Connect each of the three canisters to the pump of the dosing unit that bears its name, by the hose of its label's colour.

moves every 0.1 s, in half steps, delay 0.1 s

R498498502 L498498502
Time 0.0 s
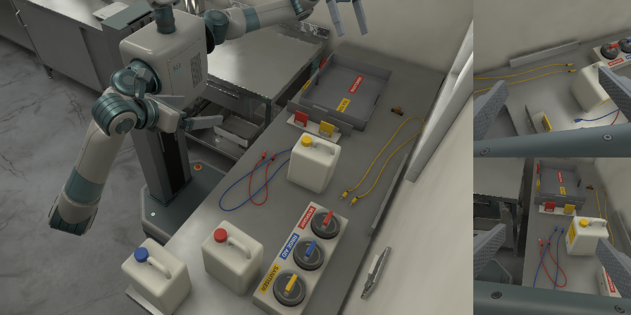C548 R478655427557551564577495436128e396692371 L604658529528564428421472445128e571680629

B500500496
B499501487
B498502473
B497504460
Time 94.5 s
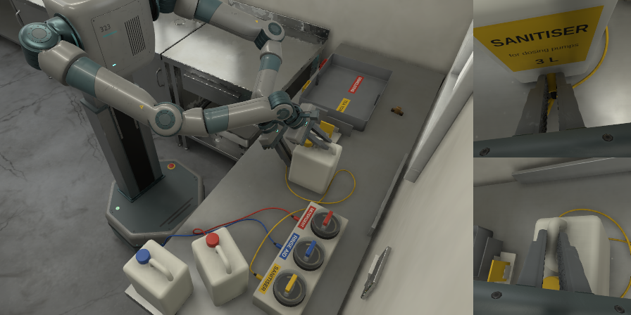C548 R580721456568572508455550426015e449680444 L555763470550581470448500414012e534683570

L489500506
hold
R496502497
hold
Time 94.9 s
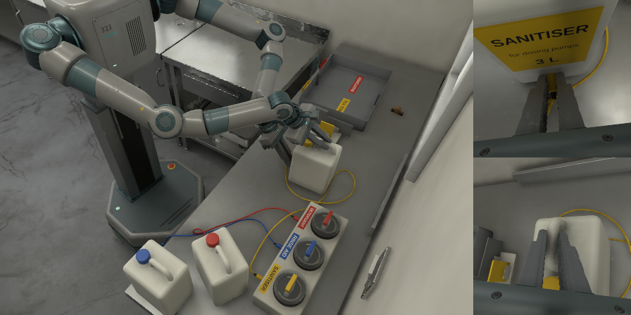C548 R580721456568572508455550426015e449680444 L555763470550581470448500414012e534683570

hold
R496500497500500500529 L493500503500500500516
R494494499 L496496501
R484478497 L491478505
R468458497 L482456509
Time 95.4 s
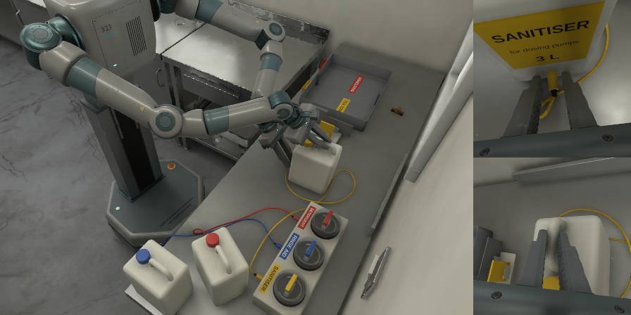C548 R580721456568573508455550426018e448680443 L555763470550581469448500414028e534683571

R442434492498500500500 L464436520498500498500
R423432487494500499500 L450424532499500496500
R410440483488498500500 L440424541497504493500e510472538
R400452477482496501500 L437428548495506491500
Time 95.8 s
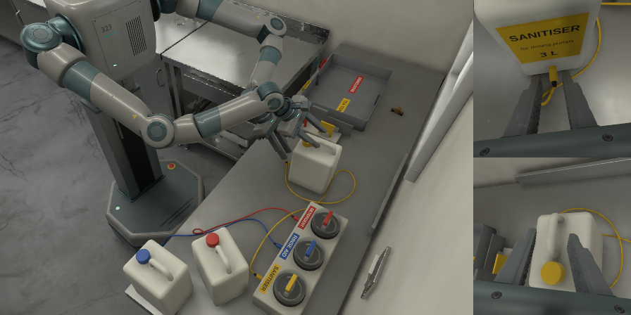C548 R568709454569572505456548424044e441683432 L547751475552580468448500415028e536679576

R393466472475494502500 L436440552494508489500
R392474470473494504500e446516436 L439450551492508487500
R395478470473494502500 L446460546492508487500e497496540
R403480474475494502500 L455468537493506491500e502484527
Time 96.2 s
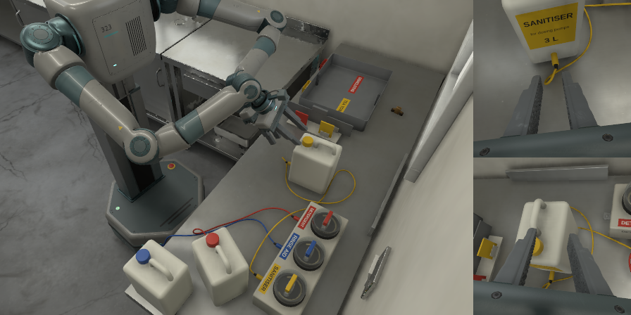C548 R550704449569573496458535416044e431686420 L537741484555574462443500418028e536677585

R417484476478494500500 L474480524497504493500e504482513
R434488481482494501500
R458494487 L496498501
hold
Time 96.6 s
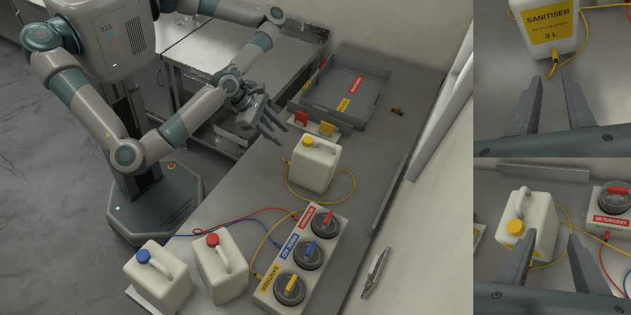C548 R538701446569572490461525412044e424687413 L534739487557572459442500419028e536675587

hold
hold
hold
hold
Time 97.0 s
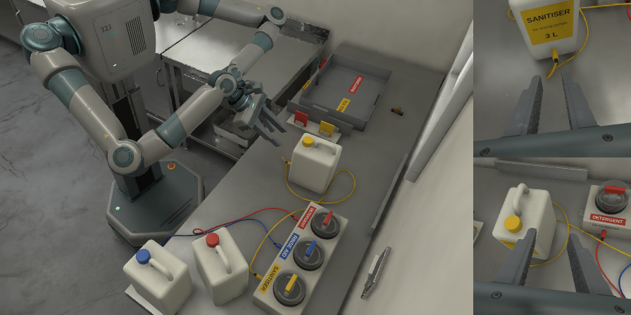C548 R537701445568572490461525411044e424687413 L534739487557572460442500419028e536675587

hold
hold
hold
hold
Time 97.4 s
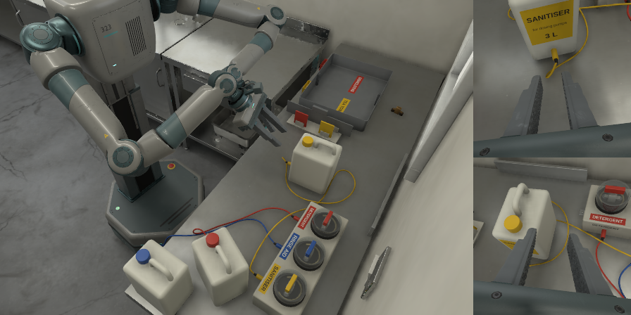C548 R537701445568572490461525411044e424686413 L534739487557572460442500419028e536675587

hold
hold
hold
hold
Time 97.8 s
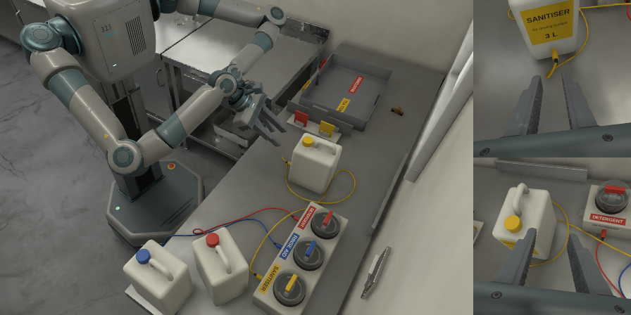C548 R537701445568572490461525411044e424686413 L534739487557572460442500419028e536675587

done
